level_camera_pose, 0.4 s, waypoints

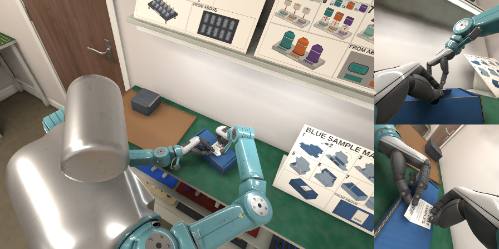R 191 838 628, 13 99 10, -45 -3 89, 5, tips 15 36 125, 21 56 125, 4 57 125. L 137 841 587, 90 42 -8, -37 66 -66, 0, tips 14 -41 124, 17 -51 125, 6 -45 63. Base. Camera 1741, 3 75 66, 100 -3 0
R548709407513599510455497589005t500500500i500500500m500500500 L534710397590542492463566434000t500500500i500500500m500500500 B500500500

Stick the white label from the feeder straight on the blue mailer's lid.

R548712407513599509455498589004t501502500i500501501 L535710397590542491463566434001t502495498i501505498
